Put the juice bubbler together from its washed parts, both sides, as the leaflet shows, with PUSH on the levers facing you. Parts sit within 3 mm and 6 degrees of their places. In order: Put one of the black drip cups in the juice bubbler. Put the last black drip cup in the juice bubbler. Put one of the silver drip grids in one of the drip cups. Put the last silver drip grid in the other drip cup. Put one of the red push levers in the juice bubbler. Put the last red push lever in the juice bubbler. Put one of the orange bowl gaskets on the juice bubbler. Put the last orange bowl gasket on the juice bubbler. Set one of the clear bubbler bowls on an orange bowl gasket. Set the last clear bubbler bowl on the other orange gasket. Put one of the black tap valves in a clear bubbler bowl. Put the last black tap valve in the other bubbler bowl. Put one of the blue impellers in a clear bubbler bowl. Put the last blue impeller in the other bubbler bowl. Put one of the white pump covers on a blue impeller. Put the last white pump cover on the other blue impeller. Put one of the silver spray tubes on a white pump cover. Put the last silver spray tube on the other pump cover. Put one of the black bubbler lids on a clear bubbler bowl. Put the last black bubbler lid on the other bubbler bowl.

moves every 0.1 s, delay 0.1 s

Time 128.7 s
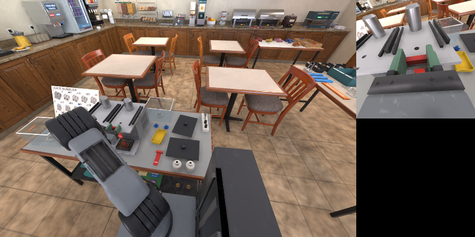C542 R406641388517500599599499483045e428566314 E417543

R500500500500500500510
hold
hold
hold
R500498500
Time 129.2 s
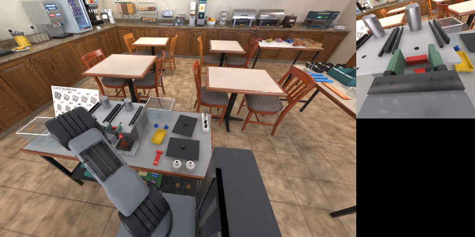C542 R406641388517500599599499483055e428566314 E417543

R500490500
R501481500498500501500
R510480500491502502500
R522485500483504503507
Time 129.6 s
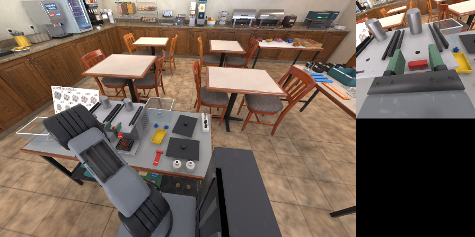C542 R409634388519509598598500481055e433559311 E417543

R537492501473505505500
R549498500465506508500
R556502496462506509500
R556507493463504510500
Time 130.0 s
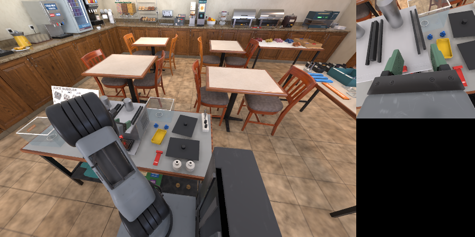C542 R430634387523558579596499473062e453545303 E417543

R550514493468502509500
R544522494473500508500
R536532494476499507500
R532541494478499506500
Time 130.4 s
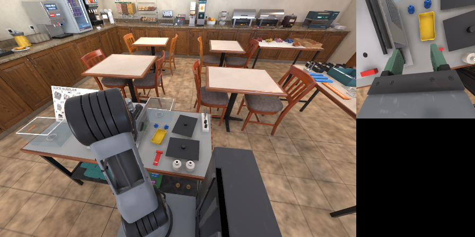C542 R447643384515584553596500473062e464542302 E417543

R528548495479499505500
R526553494480498505500
R525555493480497505500
R526555493479497505500
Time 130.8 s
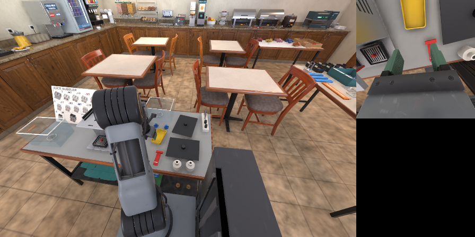C542 R459665382507597525597500475062e466550319 E417543

R524554493481496505500
R521550494483496504500
R514539496489497502500
R506528498495498501500
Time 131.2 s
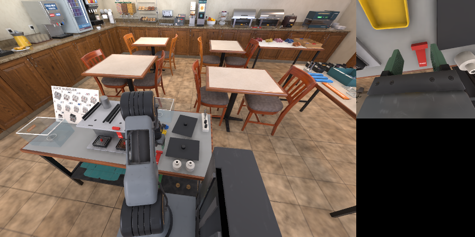C542 R468688379500600500598500480062e471564335 E417543

R501514499
R500504499
R500500500500500500500
hold
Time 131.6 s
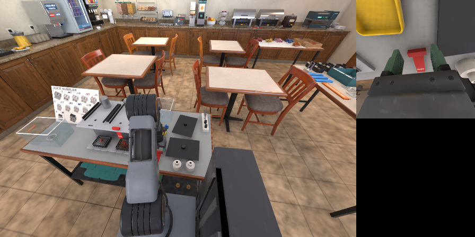C542 R468690379500600499598500481062e471567337 E417543

hold
R500506500
R500512500
R500514500
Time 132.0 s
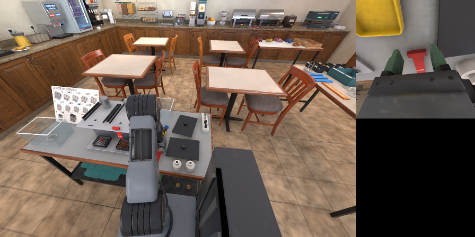C542 R468694379500600499598500481062e471568339 E417543

R500511500
R500506500
hold
hold
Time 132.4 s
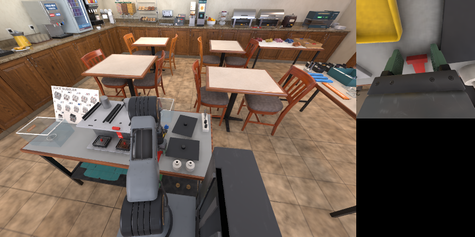C542 R468696379500600499598500481062e471571340 E417543

R500500500500500499460
R500500500500500499460
R500500500500500500460
hold
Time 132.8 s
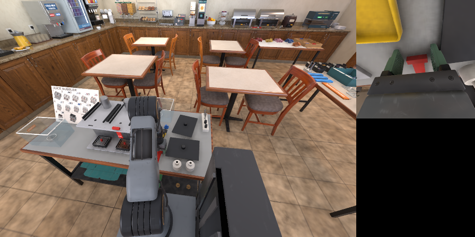C542 R468696379500600499598500481057e471571340 E417543

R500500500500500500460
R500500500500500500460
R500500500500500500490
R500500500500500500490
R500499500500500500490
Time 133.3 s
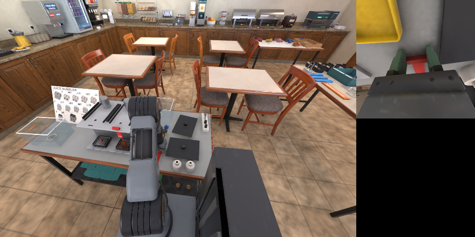C542 R468696379500600499598500481045e471571340 E417543

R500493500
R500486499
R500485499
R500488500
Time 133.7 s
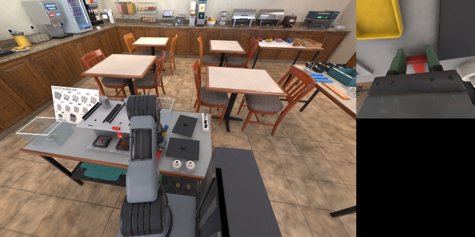C542 R468691379500600500598500481045e471567338 E417543

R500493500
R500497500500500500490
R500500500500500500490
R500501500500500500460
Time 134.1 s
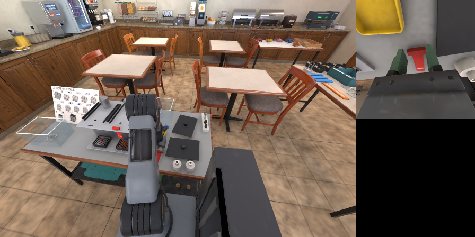C542 R468690379500600499598500481035e471566337 E417543

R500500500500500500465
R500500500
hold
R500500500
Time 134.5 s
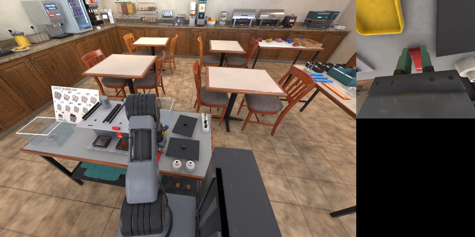C542 R468690379500600499598500481015e471566337 E417543

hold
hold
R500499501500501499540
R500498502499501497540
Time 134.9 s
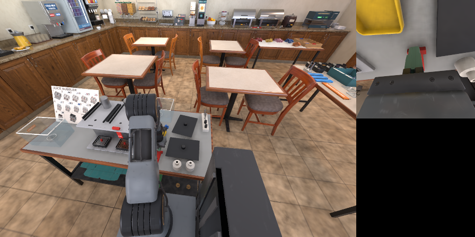C542 R468689379501600499598499480000e471566337 E417543

R501500501499501496540
R501503500499501497540
R500503500500501498540
R500501501500500499540
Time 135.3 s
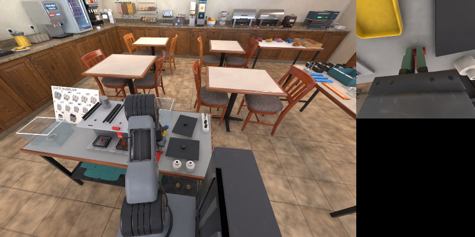C542 R468690380505600498598495479017e470567337 E417543

R500500500500500500540
hold
hold
hold
